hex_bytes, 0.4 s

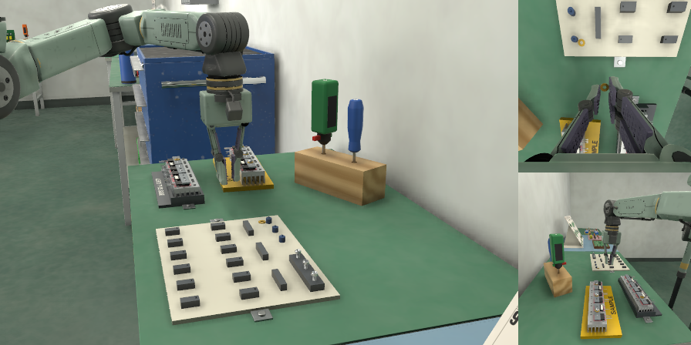R -60 287 913, 1 100 0, -97 1 -25, 13. Base. Camera 1130, 0 30 95, 100 1 0

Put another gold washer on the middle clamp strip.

3BC996802800800800E8E800800800
